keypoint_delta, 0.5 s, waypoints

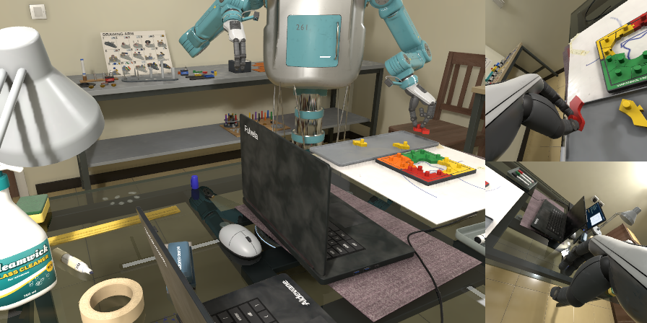R -14 179 1294, 0 100 0, 9 0 -100, 31, tips 15 24 124, 24 70 125, 6 70 125. L 619 393 1336, 0 100 0, -81 0 58, 2, tips 15 -33 125, 16 -57 126, 6 -44 71. Base. Camera 469, 0 37 93, 100 1 0

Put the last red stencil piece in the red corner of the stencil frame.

R500500500501500504500500495t500500500i500500500m500500500 L475497375514500509484501501t500496500i500504499m500500500 B500500500
